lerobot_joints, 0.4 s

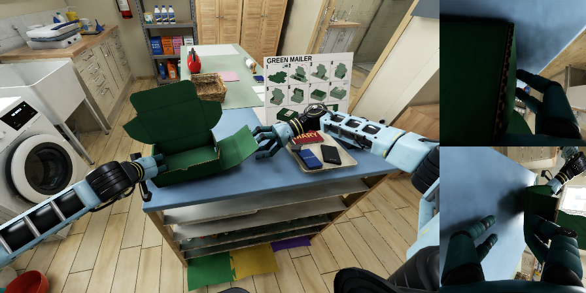R joints 77 69 -89 82 -29 69 88, 504 -246 946, 6 88 -47, 3 47 88, 51, tips 18 -34 131, 19 33 131, -19 34 131, -19 -34 131. L joints 52 47 -65 121 -151 63 161, 547 93 913, 72 -27 -64, 14 96 -26, 4, tips 18 11 127, 19 -9 127, -19 -10 128, -19 10 129. Torso joints 650. Base. Camera 133 -22 1354, 69 -18 -70, -25 -97 0
{"right_j1.pos": 77.4, "right_j2.pos": 69.0, "right_j3.pos": -89.0, "right_j4.pos": 82.3, "right_j5.pos": -29.0, "right_j6.pos": 69.3, "right_j7.pos": 87.9, "right_grip.pos": 46, "right_thumb_x.pos": 18.0, "right_thumb_y.pos": -33.8, "right_thumb_z.pos": 130.6, "right_index_x.pos": 18.6, "right_index_y.pos": 33.3, "right_index_z.pos": 130.6, "right_middle_x.pos": -18.6, "right_middle_y.pos": 33.9, "right_middle_z.pos": 131.0, "right_ring_x.pos": -18.6, "right_ring_y.pos": -34.1, "right_ring_z.pos": 130.7, "left_j1.pos": 52.2, "left_j2.pos": 47.3, "left_j3.pos": -65.3, "left_j4.pos": 120.5, "left_j5.pos": -151.4, "left_j6.pos": 63.4, "left_j7.pos": 161.0, "left_grip.pos": 3, "left_thumb_x.pos": 18.4, "left_thumb_y.pos": 10.6, "left_thumb_z.pos": 126.8, "left_index_x.pos": 18.6, "left_index_y.pos": -9.2, "left_index_z.pos": 126.7, "left_middle_x.pos": -18.6, "left_middle_y.pos": -9.7, "left_middle_z.pos": 128.1, "left_ring_x.pos": -18.6, "left_ring_y.pos": 9.5, "left_ring_z.pos": 128.8, "t1.pos": 649.8, "forward.pos": 0.0, "left.pos": 0.0, "turn_left.pos": 0.0}

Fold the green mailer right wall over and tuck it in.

{"right_j1.pos": 84.8, "right_j2.pos": 63.7, "right_j3.pos": -91.1, "right_j4.pos": 92.1, "right_j5.pos": -41.1, "right_j6.pos": 60.8, "right_j7.pos": 105.9, "right_grip.pos": 46, "right_thumb_x.pos": 18.0, "right_thumb_y.pos": -34.6, "right_thumb_z.pos": 130.6, "right_index_x.pos": 18.6, "right_index_y.pos": 34.5, "right_index_z.pos": 131.6, "right_middle_x.pos": -18.6, "right_middle_y.pos": 34.0, "right_middle_z.pos": 130.7, "right_ring_x.pos": -18.6, "right_ring_y.pos": -34.0, "right_ring_z.pos": 130.8, "left_j1.pos": 57.4, "left_j2.pos": 38.8, "left_j3.pos": -70.6, "left_j4.pos": 118.0, "left_j5.pos": -156.4, "left_j6.pos": 78.9, "left_j7.pos": 155.1, "left_grip.pos": 0, "left_thumb_x.pos": 18.4, "left_thumb_y.pos": -1.6, "left_thumb_z.pos": 120.9, "left_index_x.pos": 18.6, "left_index_y.pos": 15.7, "left_index_z.pos": 108.7, "left_middle_x.pos": -18.6, "left_middle_y.pos": 21.8, "left_middle_z.pos": 104.2, "left_ring_x.pos": -18.6, "left_ring_y.pos": -21.2, "left_ring_z.pos": 108.8, "t1.pos": 650.2, "forward.pos": 0.0, "left.pos": 0.0, "turn_left.pos": 0.0}
